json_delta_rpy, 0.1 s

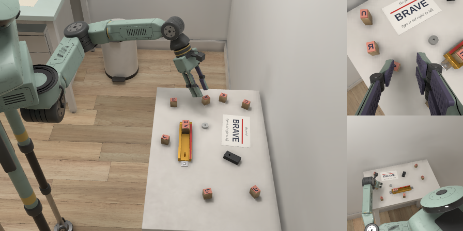R 768 30 84, 27 -47 -84, -86 -51 1, 38. Base. Camera 313 -937 1052, 24 65 -72, 94 -34 0

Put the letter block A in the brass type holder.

{"arm": {"position": {"x": 6.7, "y": 5.8, "z": -3.8}, "rotation": {"roll": -0.1, "pitch": -0.1, "yaw": -5.1}}}
